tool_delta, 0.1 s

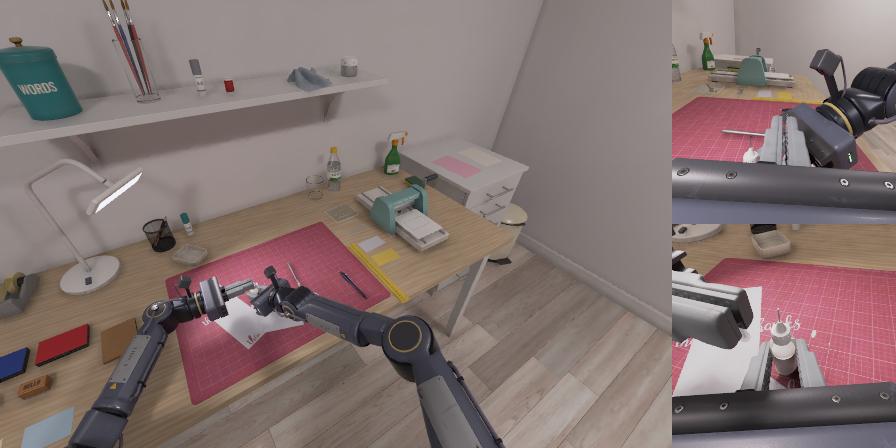R -248 725 578, -70 47 53, 60 0 80, 25. L -246 645 542, 87 0 49, 49 0 -87, 3. Camera 1500, 0 62 79, 100 0 0

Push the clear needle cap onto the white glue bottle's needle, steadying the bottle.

R500499499500500500499 L500500500500500500497
